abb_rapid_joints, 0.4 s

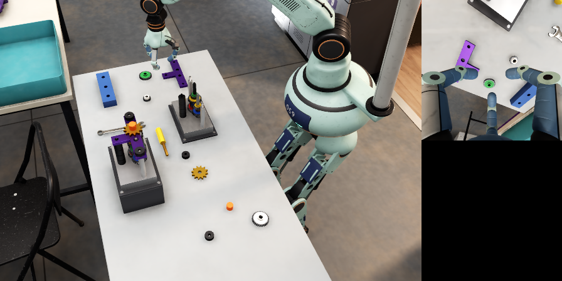R joints 40 38 83 7 54 -33, 428 -369 138, 0 1 -100, 98 -19 0, 54, tips 0 -35 136, 30 17 136, -30 18 136. Torso joints 275. Base. Camera 899 843 1147, -33 -58 -75, -87 49 1
MoveAbsJ [40.1,37.6,82.8,6.6,54.1,-32.8], vmax, fine, tool0;
g_MoveTo 53.6;
Set_thumb [0.0,-34.8,136.2];
Set_index [30.3,17.4,136.4];
Set_middle [-29.8,17.7,135.8];
Set_torso [274.8];
Set_base [0.0,0.0,0.0];

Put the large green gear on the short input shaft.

MoveAbsJ [44.3,53.3,61.1,6.2,59.9,-35.7], vmax, fine, tool0;
g_MoveTo 53.8;
Set_thumb [0.0,-35.0,136.3];
Set_index [29.9,17.8,136.5];
Set_middle [-30.0,18.0,135.8];
Set_base [-0.1,-0.1,0.0];
